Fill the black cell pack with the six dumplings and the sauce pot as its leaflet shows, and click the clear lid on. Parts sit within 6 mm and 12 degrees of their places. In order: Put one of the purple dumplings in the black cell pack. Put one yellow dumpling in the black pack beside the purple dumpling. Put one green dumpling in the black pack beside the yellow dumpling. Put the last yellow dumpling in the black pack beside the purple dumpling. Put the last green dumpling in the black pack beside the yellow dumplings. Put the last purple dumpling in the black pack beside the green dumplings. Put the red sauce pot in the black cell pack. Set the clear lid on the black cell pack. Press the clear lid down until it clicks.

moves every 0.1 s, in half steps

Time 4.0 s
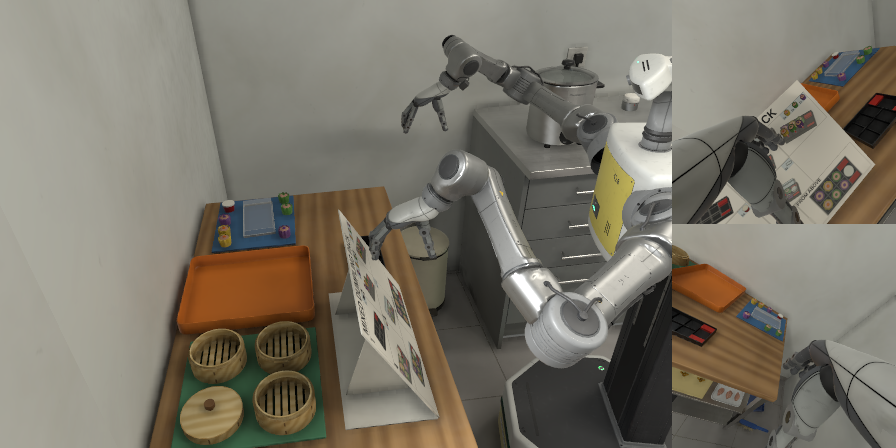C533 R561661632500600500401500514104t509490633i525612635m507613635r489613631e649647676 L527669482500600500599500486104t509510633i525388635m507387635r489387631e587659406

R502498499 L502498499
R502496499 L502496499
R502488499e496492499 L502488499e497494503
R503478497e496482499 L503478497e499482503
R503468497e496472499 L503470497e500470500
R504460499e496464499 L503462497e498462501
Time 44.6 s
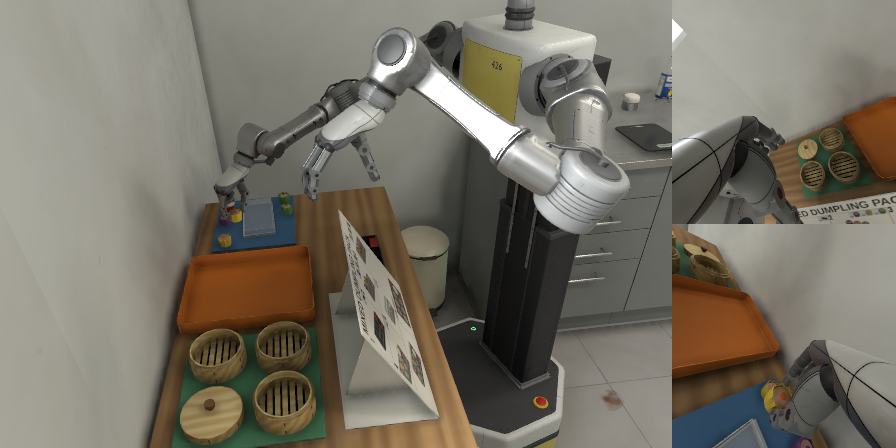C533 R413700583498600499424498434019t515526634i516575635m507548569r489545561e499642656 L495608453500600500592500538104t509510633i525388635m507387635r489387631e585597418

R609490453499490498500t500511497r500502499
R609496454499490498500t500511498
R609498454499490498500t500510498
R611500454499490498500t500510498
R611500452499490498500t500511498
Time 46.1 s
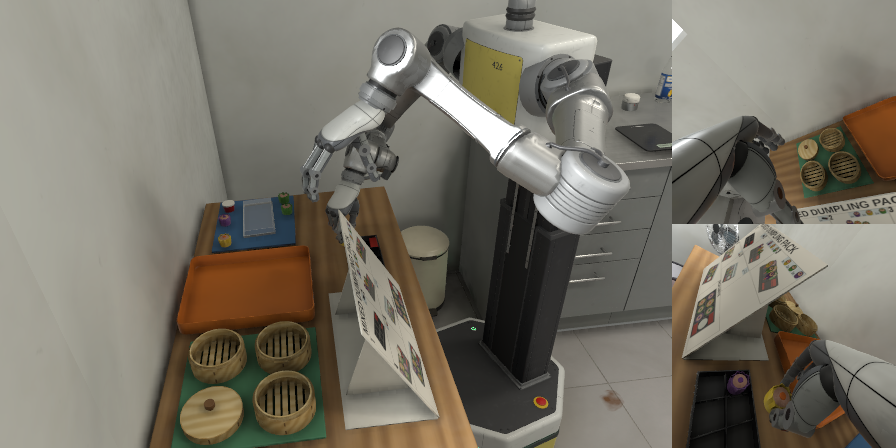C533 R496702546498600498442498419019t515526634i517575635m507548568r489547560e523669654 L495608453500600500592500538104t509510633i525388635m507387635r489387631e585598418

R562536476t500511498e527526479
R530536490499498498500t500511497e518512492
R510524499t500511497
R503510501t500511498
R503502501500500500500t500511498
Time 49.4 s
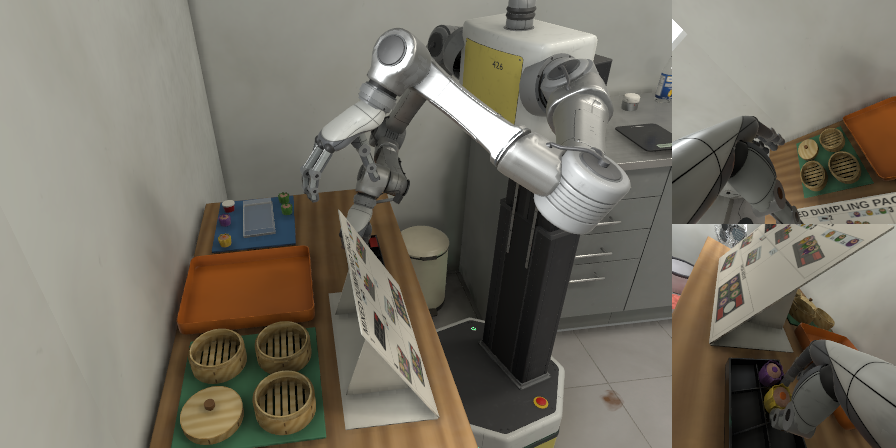C533 R502719544499600498443498418019t515526634i517575635m507548568r489547560e533675652 L495608453500600500592500538104t509510633i525388635m507387635r489387631e585597418

Rt500499500
hold
Rt500499500i500501500
Rt500499500
R501488502i500501500
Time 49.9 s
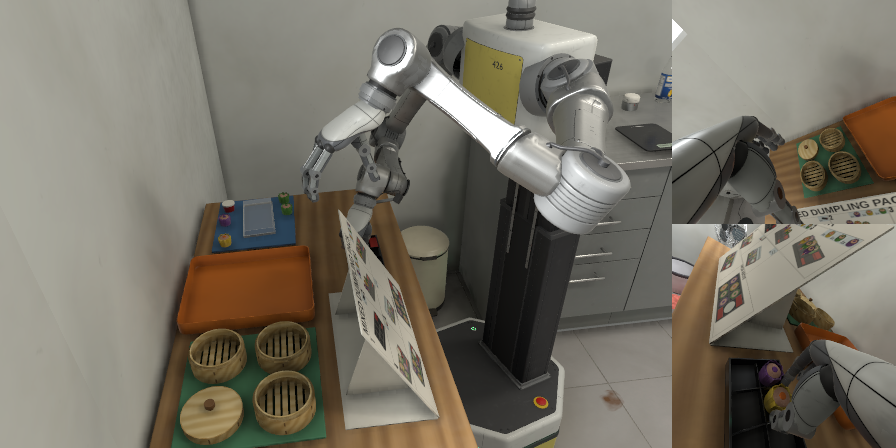C533 R502719544499600498443498418022t514525634i517577636m507548568r489547560e533675652 L495608453500600500592500538104t509510633i525388635m507387635r489387631e585597418

R501468502
R498446507m500499502r500499502
R491424518t500499500m500499506r500498506
R474424538m500500506r500497507e457460529
R454440561502502499500m500500507r500498507e458448553
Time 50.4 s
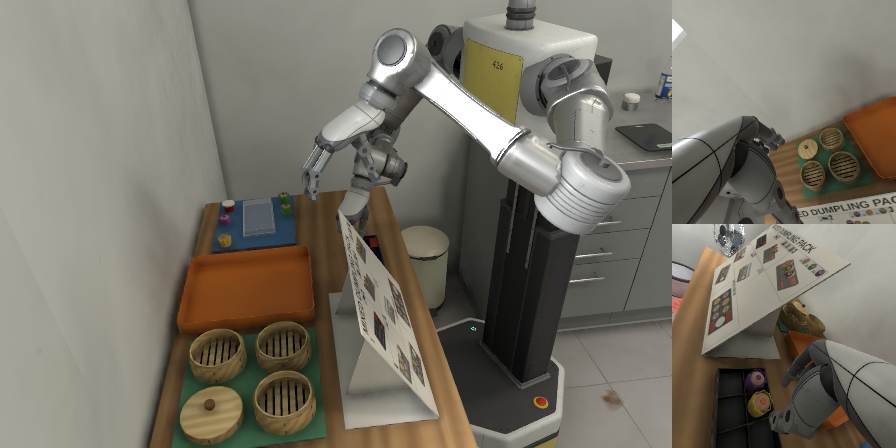C533 R499705548499600498443498418023t514524634i517578636m507547573r489544566e527670656 L495608452500600500592500538104t509510633i525388635m507387635r489387631e585597418

R440462580m500500506e470440570
R436478588500502500500m500499505r500500503e483438577
R434488588
R434494588
R434498588500502500500
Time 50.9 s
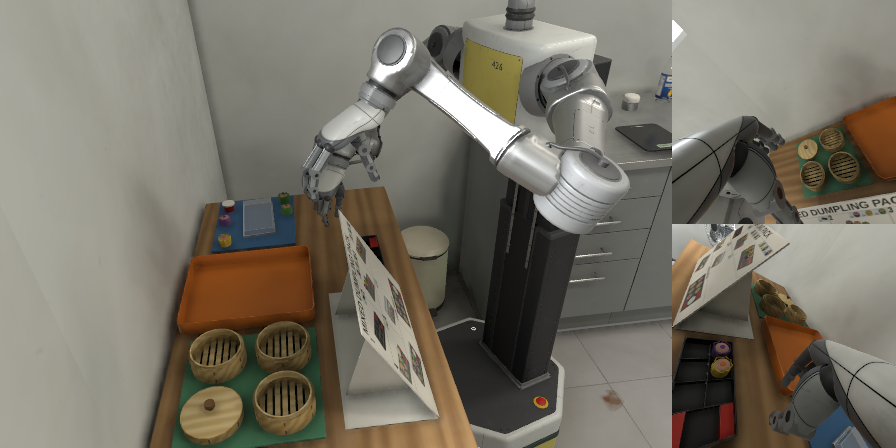C533 R483699570499600499442498419023t514524634i517578636m507547580r489544571e523654676 L495608453500600500592500538104t509510633i525388635m507387635r489387631e585598418

R434500588i499500500
R434500588
R434498588500502500500
R434498588
R434498588501502502500
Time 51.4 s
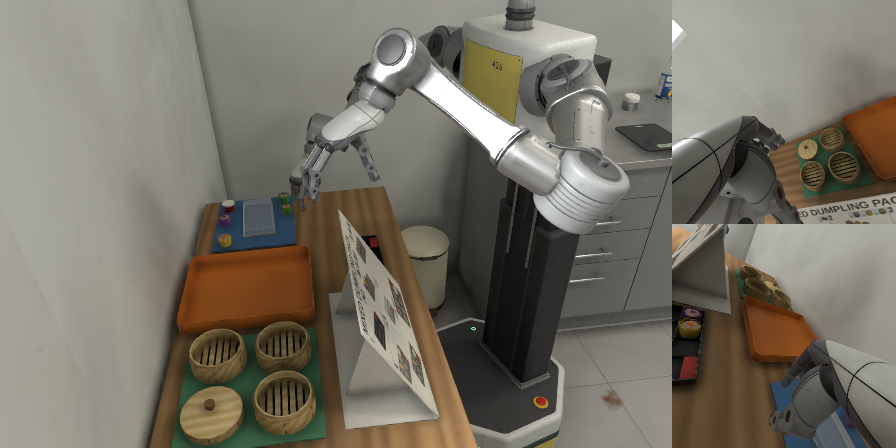C533 R465699593499600499441499419023t514524634i516578636m507546580r489544571e523636690 L495608453500600500592500538104t509510633i525388635m507387635r489387631e585598418

R436502588501502502500
R435506586
R438514583500502500500
R442524575
R458532558501502502500
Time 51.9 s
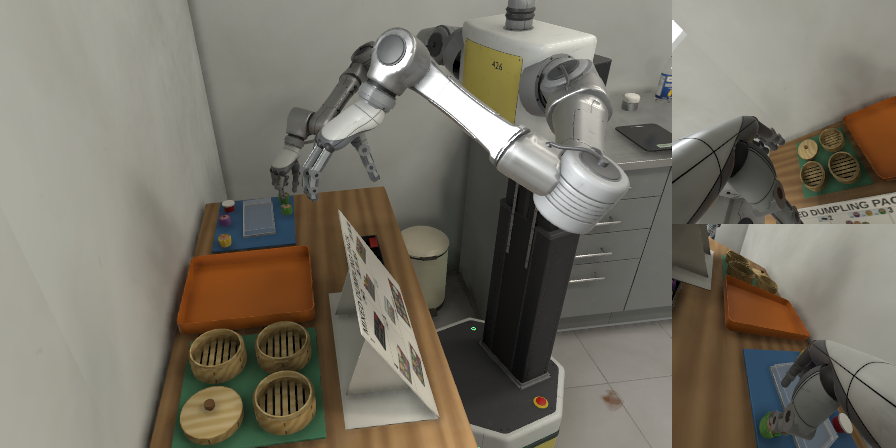C533 R448703615499600498440498420023t514524634i516578636m507546580r489544571e521623695 L495608453500600500592500538104t509510633i525388635m507387635r489387631e585598418

R477534533501502502500
R494528513
R501514504
hold
hold
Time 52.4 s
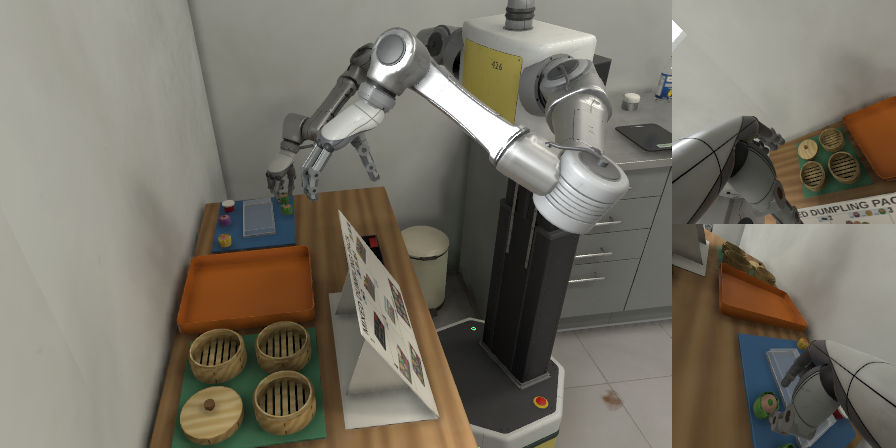C533 R444709620499600499439498421023t514524634i516578636m507546580r489544571e521625694 L495608453500600500592500538104t509510633i525388635m507387635r489387631e585598418

hold
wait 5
R503498497
hold
hold
hold
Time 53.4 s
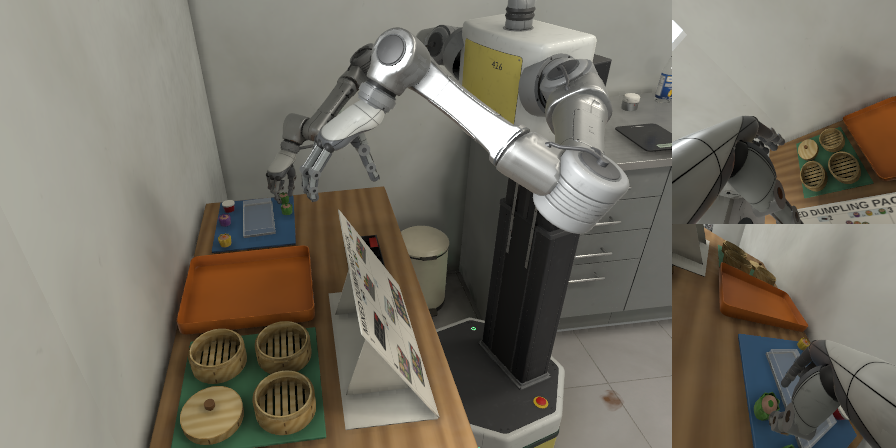C533 R444709619499600499439498421023t514524634i516578636m507546580r489544571e521625694 L495608453500600500592500538104t509510633i525388635m507387635r489387631e585598418

R503510497t499497500i500503500
R504524494
R505532496
R503530497i500501500
R502524499t500499500
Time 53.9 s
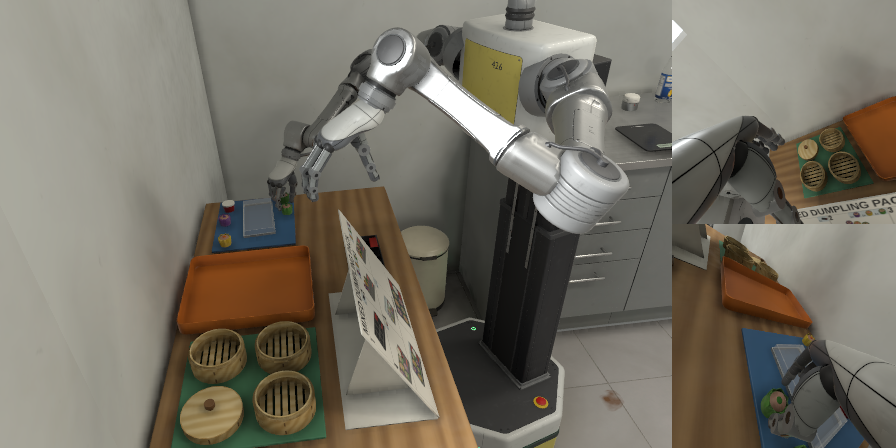C533 R444716619499600499439498420027t514521634i516581636m507547580r489544571e521629692 L495608453500600500592500538104t509510633i525388635m507387635r489387631e585598418

R502516499500500500500
hold
R502500499
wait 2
Rt500502500i500497500
Rt501505500i500494500
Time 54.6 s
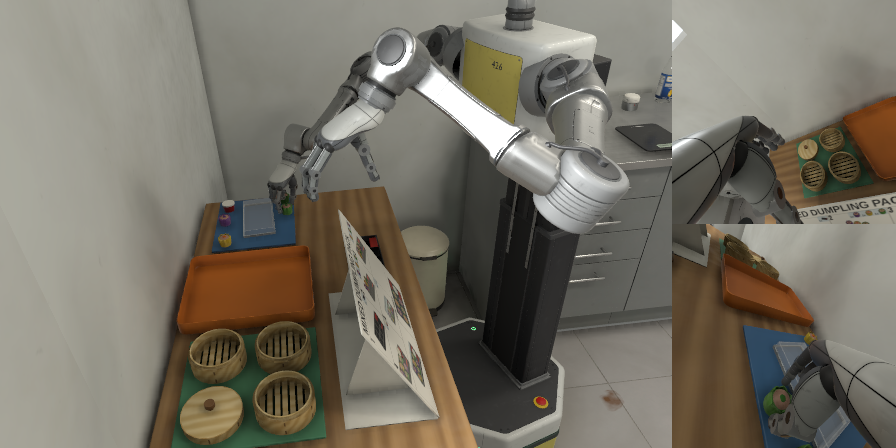C533 R444718619499600499439498421026t514521634i516580636m507547580r489544571e521631691 L495608453500600500592500538104t509510633i525388635m507387635r489387631e585598418

Ri500494500
Rt501504500i500494500
Rt501504500i500494500
Rt500499500i500498500
Rt500503499i501495498
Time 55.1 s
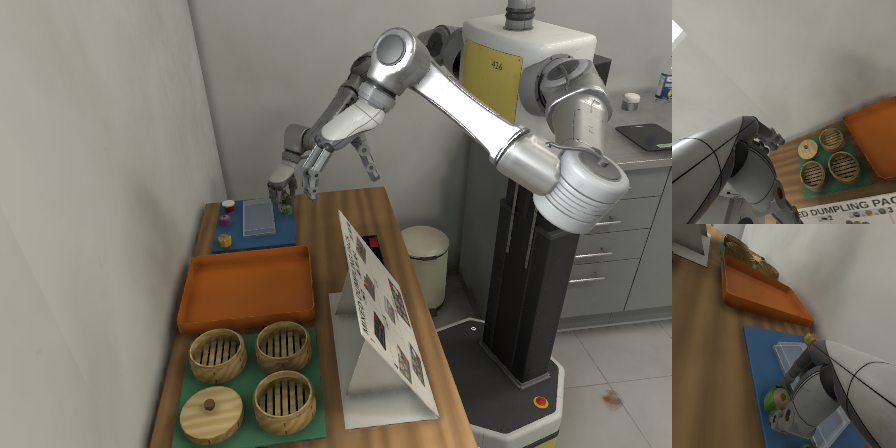C533 R444718619499600499439498420020t514524634i516574636m507547580r489544571e521631691 L495608453500600500592500538104t509510633i525388635m507387635r489387631e585598418

Rt500508498i501491497m500500497r500500497
R503494501t501512497i501489497
R502478499t501512498m500500496r500500497
R505458496t500511498m500500497r500500497
R513434487t500511498m500500497r500500497
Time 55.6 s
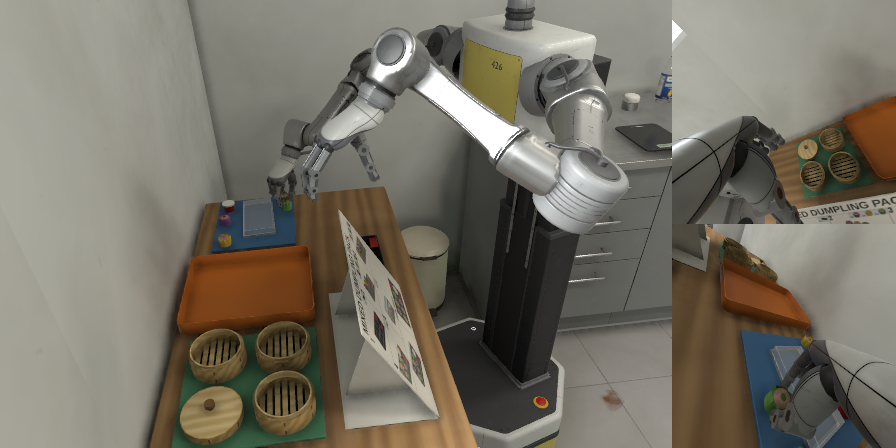C533 R445712618499600499439498421018t514525634i516573635m507547575r489544566e521628692 L495608453500600500592500538104t509510633i525388635m507387635r489387631e585598418

R527422474t501511498m500500497r500500497
R547434451500498500500t501511498m500500497r500501497
R564456431t501511498m500500497r500501497
R573476420499496498500t501510498m500500497r500501497
R576488417t501510498m500501497r500501498
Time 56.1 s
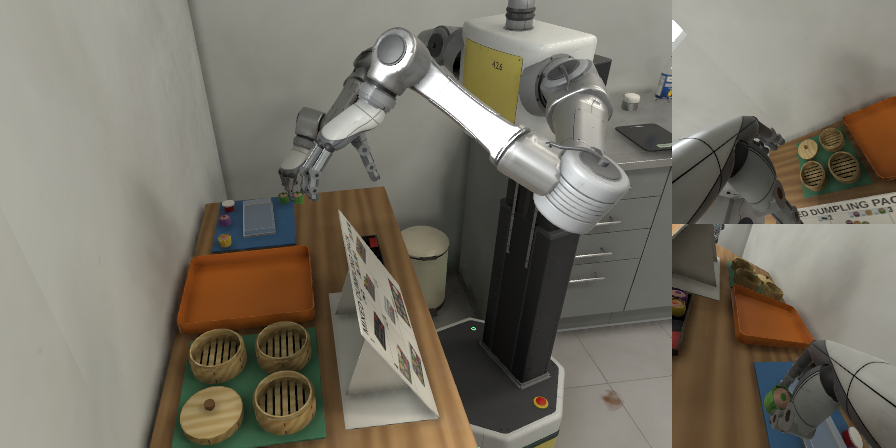C533 R459699603499600499441498419018t514525634i516573635m507547570r489545561e524628694 L495608453500600500592500538104t509510633i525388635m507387635r489387631e585598418

R576494417500496500500t501511498
R577496419t501511498m500501499r500502499
R577498419500496500500t500511498m500501499
R578500416t500510498
R576500417499496498500t500510498
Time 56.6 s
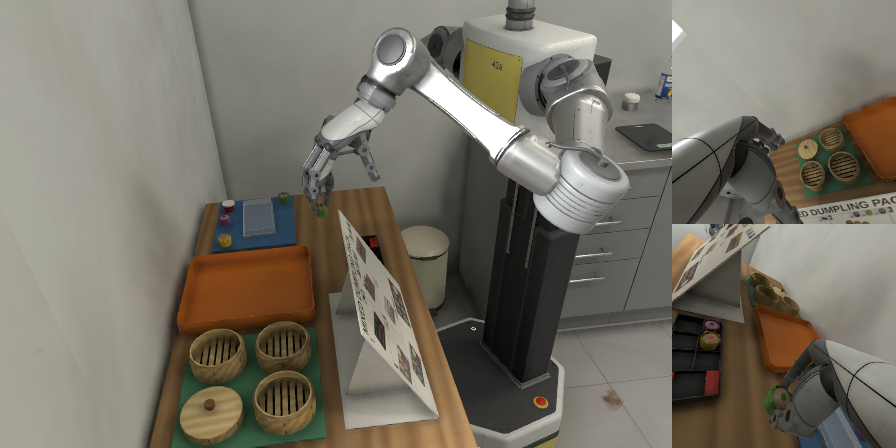C533 R479699581499600499443498418019t514525634i516573635m507549568r489547560e525645686 L495608453500600500592500538104t509510633i525388635m507387635r489387631e585598418

R576500417499496498500t500511498
R575502419500496500500t500511498
R575508419500496500500t500511498
R570520425t500511498e507562431
R563530434t500511498e513554437
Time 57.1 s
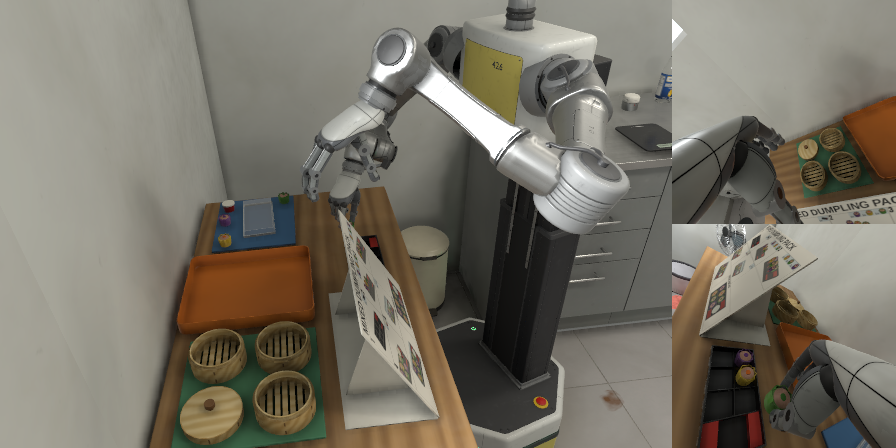C533 R497702560499600499445499417019t514526634i516573635m507549568r489547560e527662669 L495608453500600500592500538104t509510633i525388635m507387635r489387631e585598418

R541534457500498500500t500511498
R521534481t500511498
R509522495t500511498
Rt500511498
R503502503t500511498
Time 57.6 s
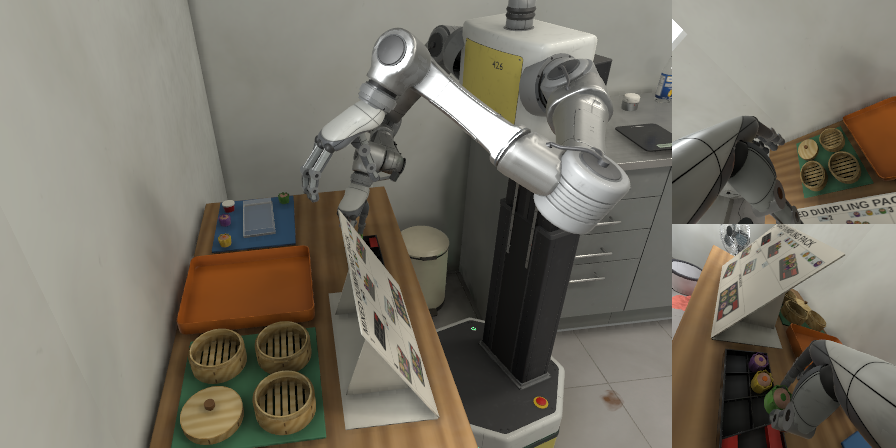C533 R501708555499600499446499416019t514526634i516573635m507549568r489547560e530668663 L495608453500600500592500538104t509510633i525388635m507387635r489387631e585597418

Rt500511498
Rt500511498
Rt500511498
Rt500511498
Rt500511498
Rt500511498
Rt500511498
Rt500511498
Rt500511498
R501498502t500511497
Rt500511497
Rt500511498
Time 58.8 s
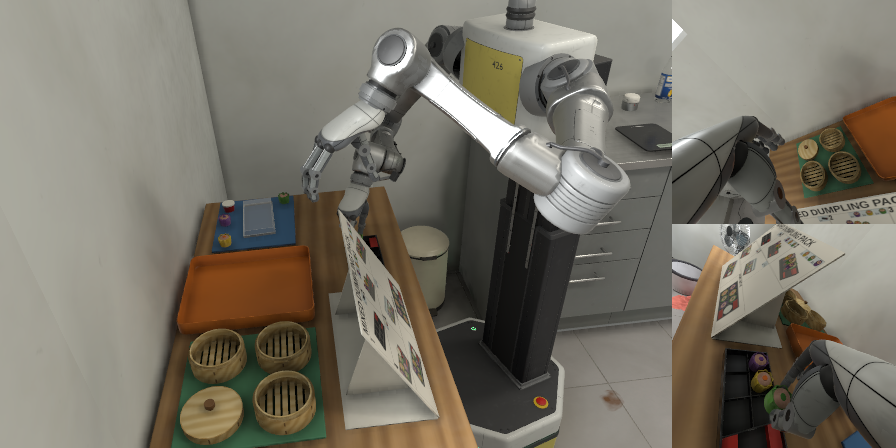C533 R501708556499600499446499416019t515526634i516573635m507549568r489547560e530668664 L495608453500600500592500538104t509510633i525388635m507387635r489387631e585597418

R501500502t499510498
Rt499510498
Rt499511498
R503508501t499511498i502490498
R503526501498500501500t499511498
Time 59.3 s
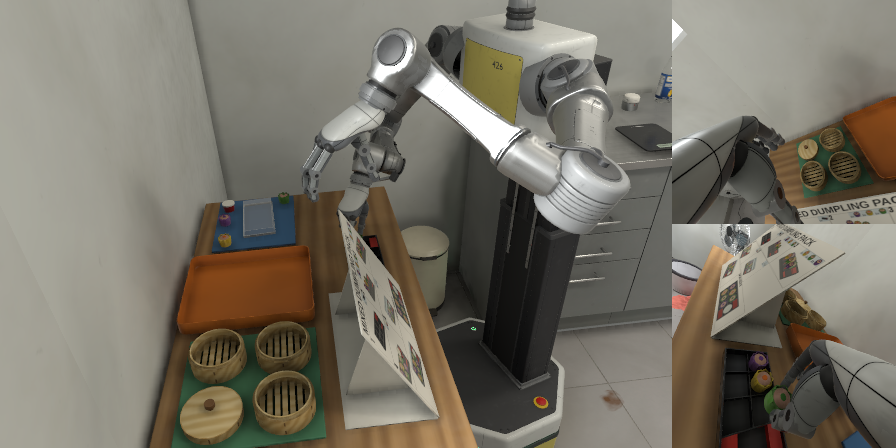C533 R501709556499600499446499416019t514526634i516573635m507549568r489547560e531668664 L495608453500600500592500538104t509510633i525388635m507387635r489387631e585597418

R503536501t499511498
R503534501t499510498
R503528501t499510498
R503524501t499510498
R501516502t499510498
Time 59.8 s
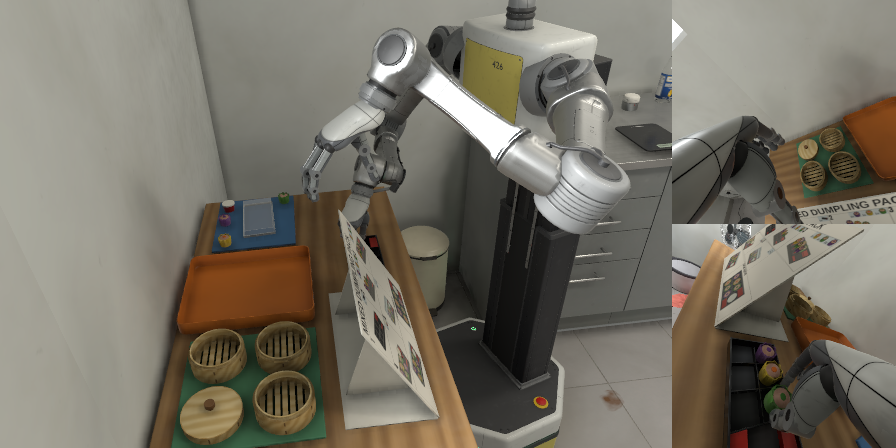C533 R501718556499600499446498416019t515526634i517573635m507549568r489547560e535671664 L495608453500600500592500538104t509510633i525388635m507387635r489387631e585597418

R501506502t499510498
Rt499510498
Rt499510498
Rt499510498
Rt500505499i501495499
Rt500501500i500499500
Rt500499500i500501500
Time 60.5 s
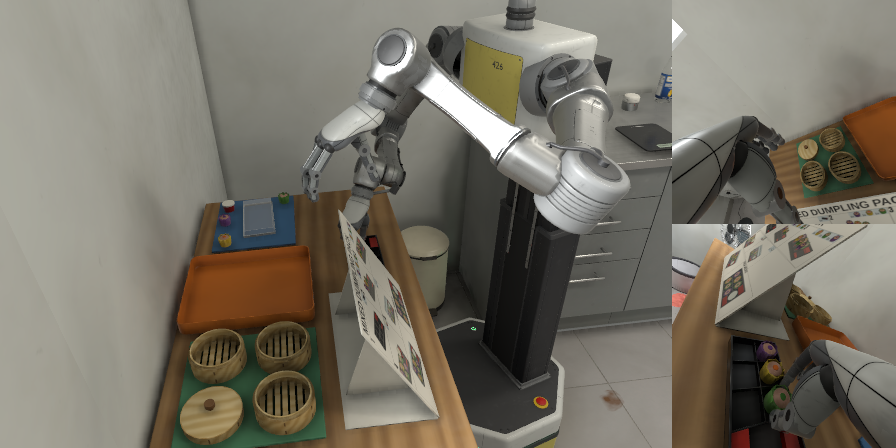C533 R501719556499600498446498416020t514525634i517574636m507549568r489547560e535671664 L495608453500600500592500538104t509510633i525388635m507387635r489387631e585597418

hold
Rt500499500i500501500
Rt500499500i500501500
Rt500498500i500502500
Ri500501500
